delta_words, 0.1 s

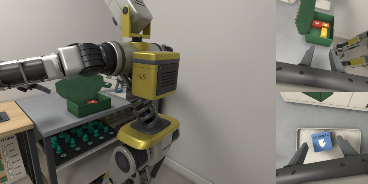R -157 366 1351, -36 91 20, 48 0 88, 79. L -463 234 773, 56 57 60, 73 0 -68, 40. Base. Camera 1217, 1 29 96, 100 -3 0

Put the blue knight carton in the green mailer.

R left 2 down 19 away 1 tipaway 0 L right 0 tipaway 0 B500500500
